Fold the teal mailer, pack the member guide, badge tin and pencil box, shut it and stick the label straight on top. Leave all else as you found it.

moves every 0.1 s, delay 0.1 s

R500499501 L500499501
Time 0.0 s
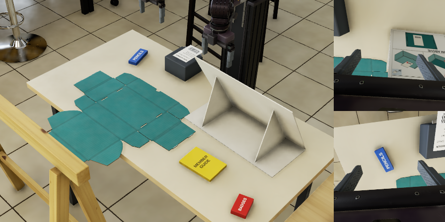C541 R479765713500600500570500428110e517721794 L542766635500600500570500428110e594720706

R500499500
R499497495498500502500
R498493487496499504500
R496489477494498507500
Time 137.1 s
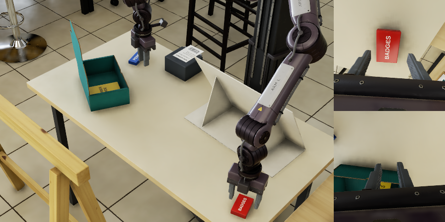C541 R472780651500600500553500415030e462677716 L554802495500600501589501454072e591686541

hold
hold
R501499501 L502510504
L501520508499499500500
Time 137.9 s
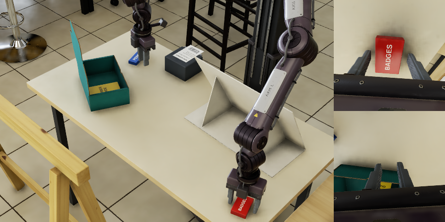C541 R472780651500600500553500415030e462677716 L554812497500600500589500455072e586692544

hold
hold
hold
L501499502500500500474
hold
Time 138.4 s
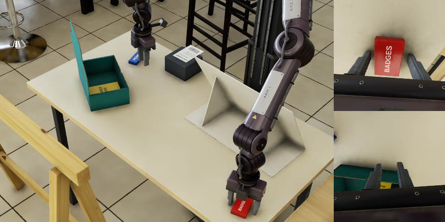C541 R472780650500600500553500415030e462677716 L555813497500600500589500455071e585693545

hold
hold
hold
hold
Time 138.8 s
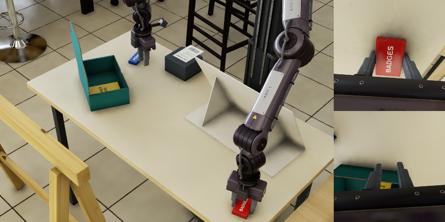C541 R472780650500600500553500415030e462677716 L555813497500600500589500455049e585693545

hold
L500499502500500500495
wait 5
L500488503
L498477506
L492472517500502500500
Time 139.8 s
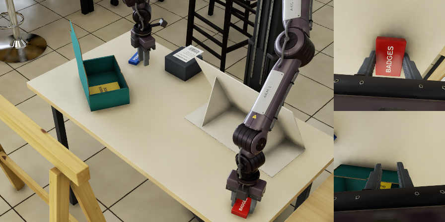C541 R472780650500600500553500415030e462677716 L554811497500600500589500455049e587692544

L483474530500504500500
L475478540500506500500
L469482547500507500500e502491497
L467484550500507500500e495494498
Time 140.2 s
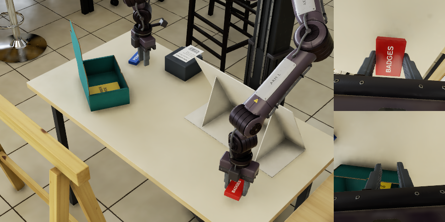C541 R472780651500600500553500415030e462677716 L546799511500600500586500449049e597683540

L467484551500508500500
L468484551500508500500
L468484551500507500500
L468484550501507500500
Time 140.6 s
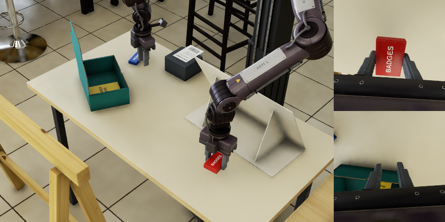C541 R472780650500600500553500415030e462677716 L531793533500600499579500439049e593683540

L468484550501508500500e473505503
L468484550500508500500e469505504
L470485547500507500500e468506506
L478489537500505500500
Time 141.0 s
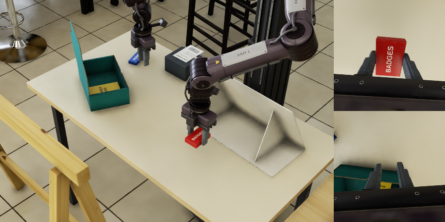C541 R472780651500600500553500415030e462677716 L517786554500600500572500430049e581685541

L486492525500503500500
L493496512500502500500
hold
L501499500
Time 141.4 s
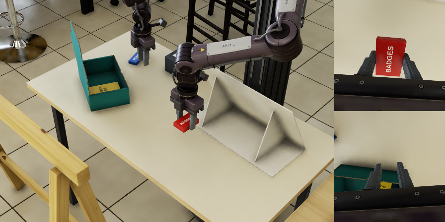C541 R472780651500600500553500415030e462677716 L511783563500600500569500427049e577686543

hold
hold
hold
L500500501
L499500502
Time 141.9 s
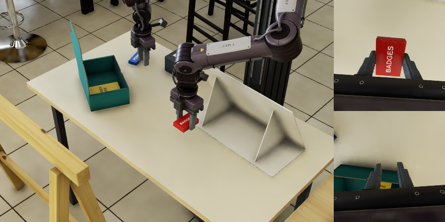C541 R472780651500600500553500415030e462677716 L511783563500600500569500427049e577686543

hold
hold
B500499500
B500494494
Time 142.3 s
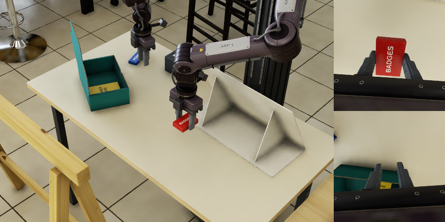C541 R472780651500600500553500415030e462677716 L510784564500600500569500427049e576687543

B500482481
B499468467
B499457456
B498452450
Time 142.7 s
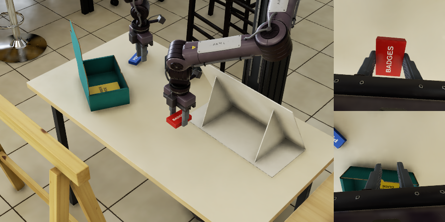C541 R468779661499600501548501413030e461677729 L502784572499600501565501424049e566687550

B498453452
B499461460
B499475474
B500490488
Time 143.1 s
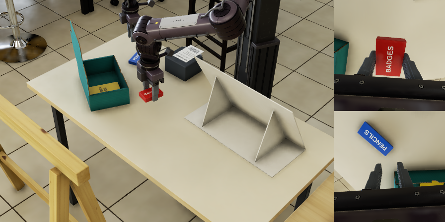C541 R457780701500600499534499406030e462677766 L477783608500600499552499415049e537687573

B506493489
B516484475
B525472458
B531463448
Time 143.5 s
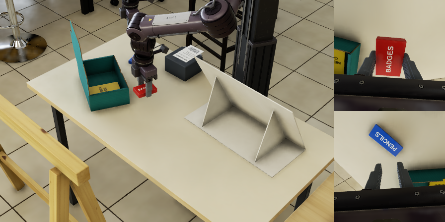C541 R455779706499600501529502404030e460677778 L469784612499600501547502412049e520687580

B532460446
B528465453
B520476468
B508490486
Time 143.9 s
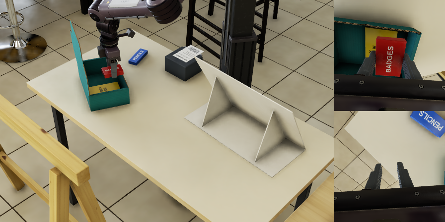C541 R437781740501600499513499401030e457677803 L437784645501600499533498406049e488687598

hold
hold
hold
hold
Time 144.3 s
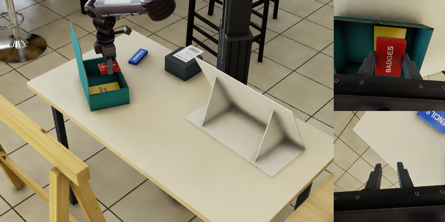C541 R440779738499600501513501401030e457677803 L439783642499600500532501405049e489686598

hold
hold
hold
hold
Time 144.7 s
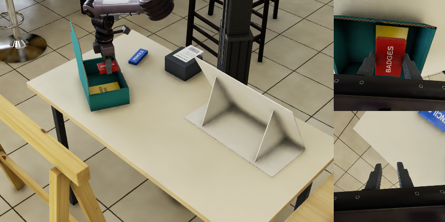C541 R438780740500600500512500401030e457677803 L436784645500600500532500405049e488687599

hold
L497502496
L491507494
L489514494
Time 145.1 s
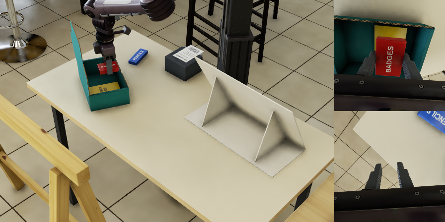C541 R439780739500600500513500401030e457677803 L436784643500600500532500405049e488687599

L492521494
L496529496
L500533499
L501531500
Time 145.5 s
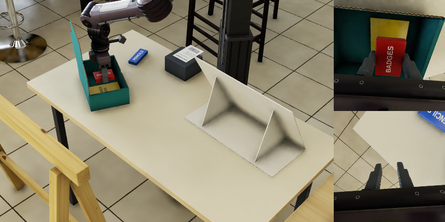C541 R438780740500600500513500401030e457677803 L433796641500600500532500405049e486692604

L500526500
L500519500
L500513500
L500508500
